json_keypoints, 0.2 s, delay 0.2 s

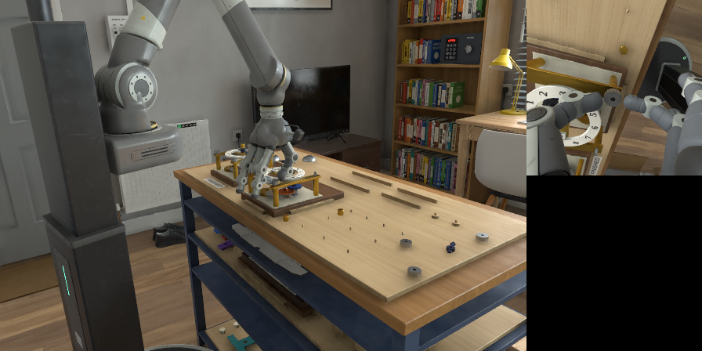R 353 -206 110, 0 0 -100, -100 -1 0, 27, tips 0 -27 159, 30 97 175, 0 23 161, -30 97 175. Base. Camera -375 -1000 461, 63 72 -30, 74 -67 -5
{"arm": {"points": [352.9, -206.1, 230.5, 376.1, -206.1, 110.4, 329.1, -206.7, 110.5], "thumb": [0.0, -27.4, 158.8], "index": [30.3, 97.1, 174.9], "middle": [0.0, 22.9, 161.1], "ring": [-30.3, 97.1, 174.7]}, "base": [0.0, 0.0, 0.000]}

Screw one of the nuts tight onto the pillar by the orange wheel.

{"arm": {"points": [353.5, -207.7, 230.0, 366.6, -190.1, 109.9, 340.5, -226.5, 110.1], "thumb": [0.0, -25.3, 157.9], "index": [30.3, 122.1, 158.6], "middle": [0.0, 22.7, 160.1], "ring": [-30.3, 121.2, 159.5]}}
